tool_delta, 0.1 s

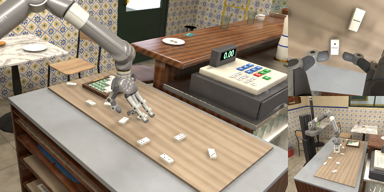R -40 679 1206, 6 100 -4, 87 -7 -49, 31, tips 0 -28 158, 30 123 159, 0 26 160, -30 125 157. Base. Camera 738, 3 44 90, 100 -7 0

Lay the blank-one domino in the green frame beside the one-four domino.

R500499514500500499500t500500500i500503497m500500500r500500500 B500500500
